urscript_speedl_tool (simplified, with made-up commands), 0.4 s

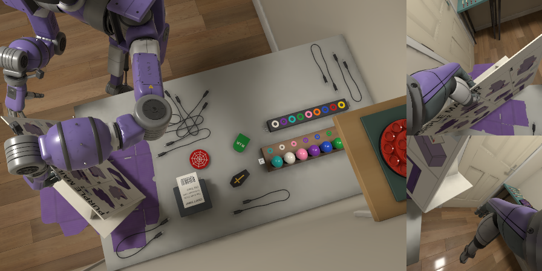R -628 1062 355, 0 100 0, -41 0 -91, 96, tips 15 -12 123, 21 106 124, 4 106 125, -13 107 122. L -406 844 112, 25 92 30, 69 -39 61, 0, tips 15 -38 124, 21 -52 124, 5 -51 125, -12 -50 121. Base. Camera 1181, 1 97 23, 100 -1 0

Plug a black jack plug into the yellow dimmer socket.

right: speedl(in_tool([0.000, 0.000, 0.000, 0.00, 0.00, 0.00]), a=5)
right: rq_move(0)
right: set_thumb([0.000, 0.000, 0.000])
right: set_index([0.000, 0.000, 0.000])
right: set_middle([0.000, 0.000, 0.000])
right: set_ring([0.000, 0.000, 0.000])
left: speedl(in_tool([-0.028, 0.001, 0.019, -0.03, -0.12, 0.46]), a=5)
left: rq_move(255)
left: set_thumb([0.000, 0.000, 0.000])
left: set_index([0.000, 0.000, 0.000])
left: set_middle([0.000, 0.000, 0.000])
left: set_ring([0.000, 0.000, 0.000])
set_base([0.000, 0.000, 0.000])
